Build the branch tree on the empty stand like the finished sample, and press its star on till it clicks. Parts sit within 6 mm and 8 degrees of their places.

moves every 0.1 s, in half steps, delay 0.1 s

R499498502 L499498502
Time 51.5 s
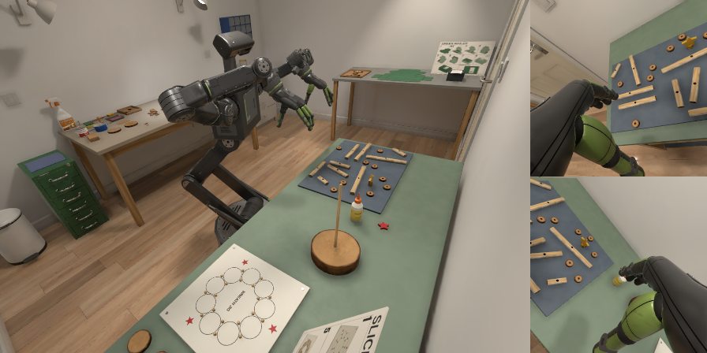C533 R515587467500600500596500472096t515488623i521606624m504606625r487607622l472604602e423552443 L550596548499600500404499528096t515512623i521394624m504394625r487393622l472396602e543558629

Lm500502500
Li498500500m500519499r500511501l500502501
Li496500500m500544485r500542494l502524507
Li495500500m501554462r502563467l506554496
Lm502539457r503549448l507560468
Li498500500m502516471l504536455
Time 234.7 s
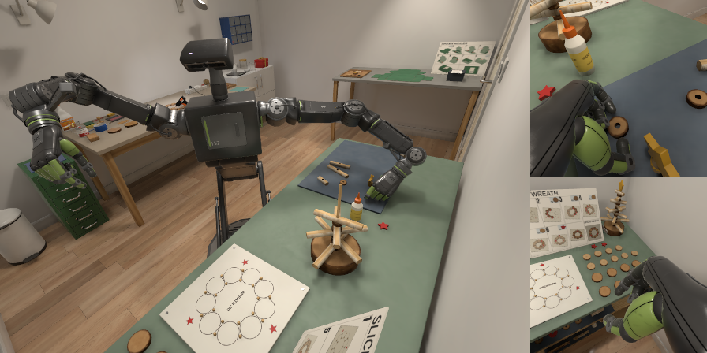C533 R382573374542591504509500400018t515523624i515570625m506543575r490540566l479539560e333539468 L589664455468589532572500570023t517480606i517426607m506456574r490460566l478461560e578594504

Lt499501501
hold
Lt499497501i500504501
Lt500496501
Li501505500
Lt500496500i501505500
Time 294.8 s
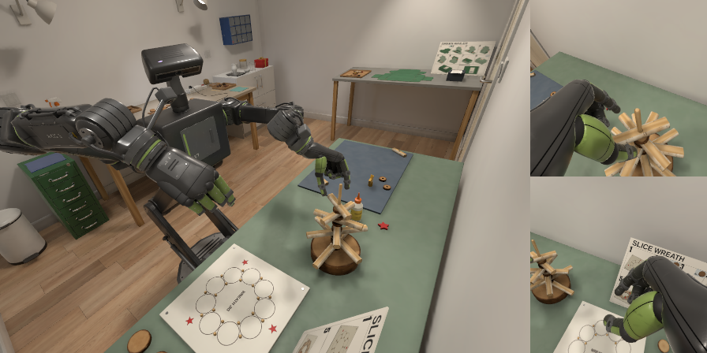C533 R468573346525591534581500441018t515523624i515570625m506543575r490540566l479539560e366539372 L536604391514590460404503472042t515492627i515413628m507457574r490460566l479461560e512582476

hold
hold
hold
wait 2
L504502515500504500500t500486502i499507500
L508508533500508500500t500483500i499511500
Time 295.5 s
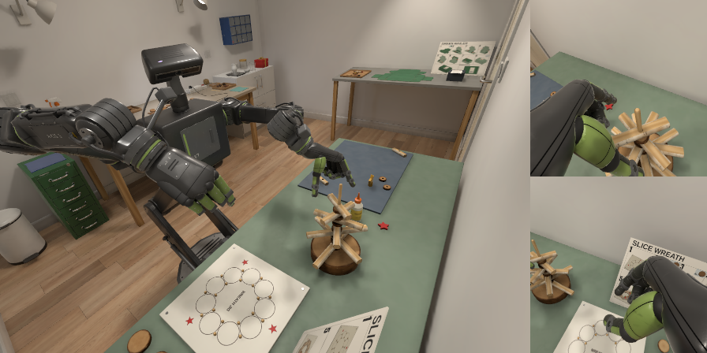C533 R468573346525591534581500441018t515523624i515570625m506543575r490540566l479539560e366539372 L536604391514590460404503472069t515512623i515399625m507457574r490460566l479461560e512582476

L519518561500512500500t500484496i500510499
L526528582497518501500t500489489i500510489e550528597
L530536600497522501500t501489484i501512482
L533540608500522500500t501489488i501510485
L534540611500524500500t501494493i501503493
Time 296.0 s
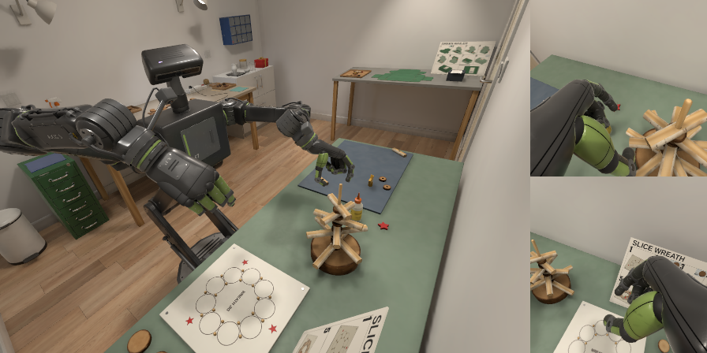C533 R468573346525591534581500441018t515523624i515570625m506543575r490540566l479539560e366539372 L541611407509590457401502484035t516488613i515419615m507457574r490460566l479461560e522589497

L532540610499524502500t500497498i501503499
L532538610499524502500t500496499i500501499e500520643
L533540608499524502500t500493499i500504499m500500498r500500499l500500499
L535540609499524502500t500499499i500502499m499500500r500501500
L534540611499524502500t500498499i501505499m500500498r500500498l500500498
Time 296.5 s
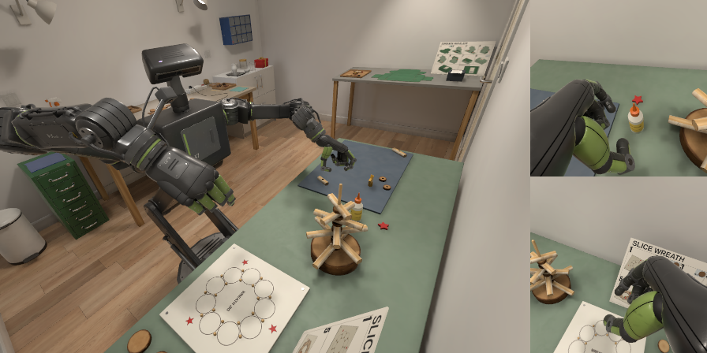C533 R468573346525591534581500441018t515523624i515570625m506543575r490540566l479539560e366539372 L550622437499590456400502506023t516479606i516425607m507457574r490460565l479461560e524597535

L532540610500524500500t500503500i500501500m500500501r500500501l501500500
L533540608500524500500i500499501
L530538600499522502500t500502501l500500501
L529532589499520502500
L521522564500514500500
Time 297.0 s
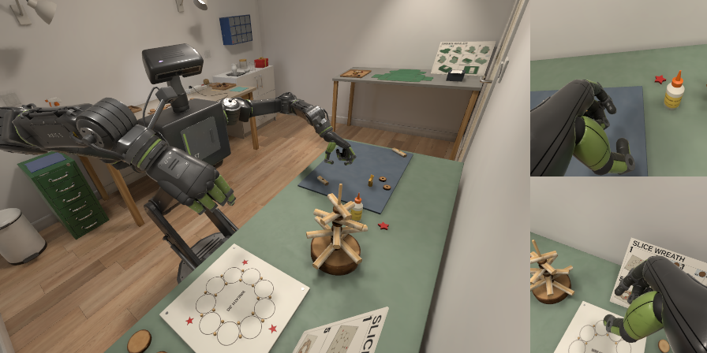C533 R468573346525591534581500441018t515523624i515570625m506543575r490540566l479539560e366539372 L558633466489590457404501528023t516480606i517427607m506457574r490460566l479461559e513596565

L511512541500508500500
L504506520500504500500
hold
L498498499
hold
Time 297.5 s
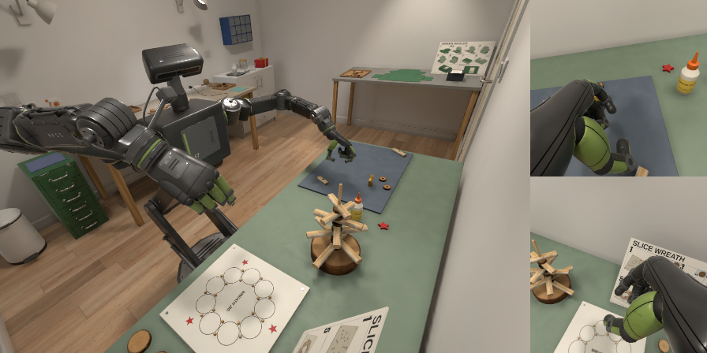C533 R468573346525591534581500441018t515523624i515570625m506543575r490540566l479539560e366539372 L561637476485589458406501535023t516480607i517426608m506457574r490460566l478461559e508594572

hold
hold
L496498498
L497498496
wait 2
L497496501
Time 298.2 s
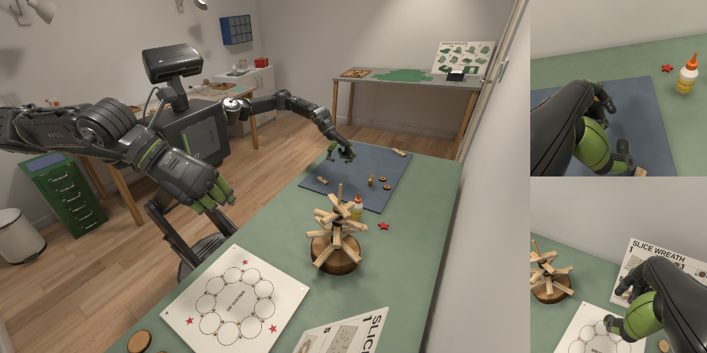C533 R468573346525591534581500441018t515523624i515570625m506543575r490540566l479539560e366539372 L561637475485589458406501535023t516480607i517426608m506457574r490460566l478461559e508595571

hold
B500503496
B501511485
B503523470
B505534454
B506543442
